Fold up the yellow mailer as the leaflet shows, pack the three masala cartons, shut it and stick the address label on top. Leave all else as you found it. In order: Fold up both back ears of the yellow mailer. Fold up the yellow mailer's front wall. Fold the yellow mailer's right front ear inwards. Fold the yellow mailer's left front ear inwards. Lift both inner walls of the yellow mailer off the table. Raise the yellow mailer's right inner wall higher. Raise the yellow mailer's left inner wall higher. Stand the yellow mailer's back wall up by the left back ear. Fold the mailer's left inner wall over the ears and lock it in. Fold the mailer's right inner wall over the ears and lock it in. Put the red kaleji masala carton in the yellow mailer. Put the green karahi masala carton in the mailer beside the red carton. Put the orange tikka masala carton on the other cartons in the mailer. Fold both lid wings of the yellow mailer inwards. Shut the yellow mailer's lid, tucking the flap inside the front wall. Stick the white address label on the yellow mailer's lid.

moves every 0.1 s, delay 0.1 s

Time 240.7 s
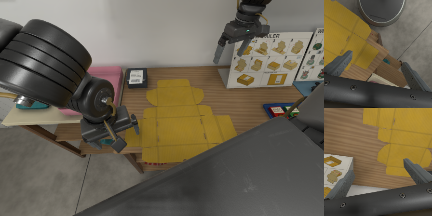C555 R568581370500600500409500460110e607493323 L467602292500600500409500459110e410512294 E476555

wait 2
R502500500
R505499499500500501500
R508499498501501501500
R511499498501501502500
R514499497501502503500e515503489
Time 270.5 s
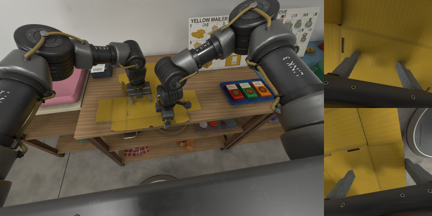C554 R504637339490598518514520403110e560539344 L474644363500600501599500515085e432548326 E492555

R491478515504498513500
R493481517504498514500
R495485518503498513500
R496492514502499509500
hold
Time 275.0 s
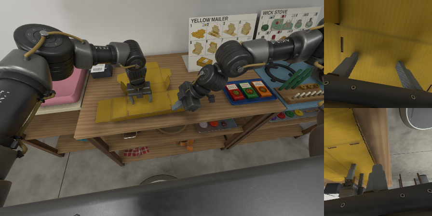C555 R518622336447585504516514402000e616546330 L474644363500600501599500515085e432548326 E492555

R527507498500498507500
R520522499499498505500
R512535502
R508536510
R508526517499500500500e499511500
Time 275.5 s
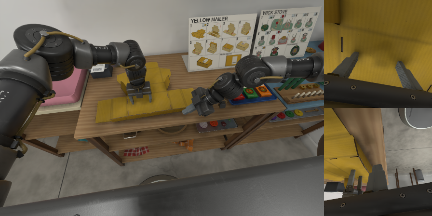C555 R528632335440580501518515403000e627556322 L474644363500600501599500514085e432548326 E492555

R507512520498501500500
R504501520
R499493523498500500500
R493490527497500499500
R483489529496500499500
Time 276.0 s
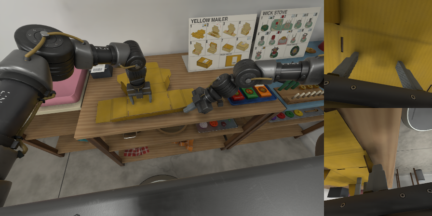C555 R530635346440580499518512402000e624556325 L474645363500600501599500515085e432548326 E492555

R472488527496500499500
R463490519496500499500e463491525
R458494508496500498500
R461500495496500498500
R467504485496500499500
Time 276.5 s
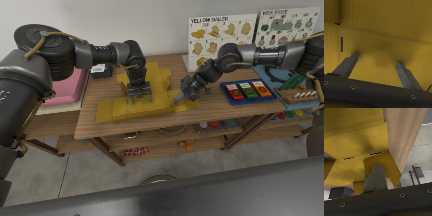C555 R514630354442581493519504402000e606553336 L474644363500600501599500515085e432548326 E492555

R475506482497501499500
R483506484498501499500
R491505490
R498502498
R506498508
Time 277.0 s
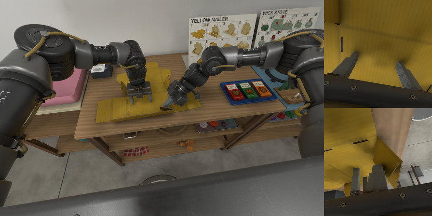C555 R504633347444582490518500402000e600555338 L474644363500600501599500515085e432548326 E492555

R515496517502500501500
R531496521504500502500
R545495519505500502500e538492483
R545485508504500502500
R536474498503499501500
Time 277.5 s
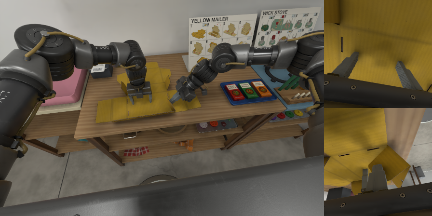C555 R518630354442581494518506402000e614551331 L474644363500600501599500514085e432548326 E492555

R523471494502499501500
R513476495501500500500
R505486498
R501495500500500500500
hold
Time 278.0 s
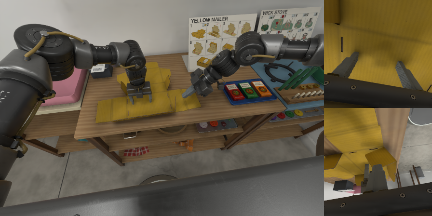C555 R527618352441581497518509402000e622546326 L474644363500600501599500514085e432548326 E492555

hold
L500500499499500500460
L500488499499500500460
L500466501500499500460
R498499499 L499447500500498499460e493462496
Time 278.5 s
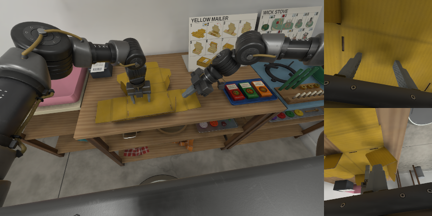C555 R527619351441580496518509402000e622546325 L474638362500600500599500515056e432544325 E492555

R490499501501500497500 L495444491500497497463
R480499504502501494500 L488453479500498495500
R465499508503501490500 L480475464499499491500
R455499510503501487500e439480530 L474496452499500488500
R450499511504501486500e428478529 L472507444499500487500
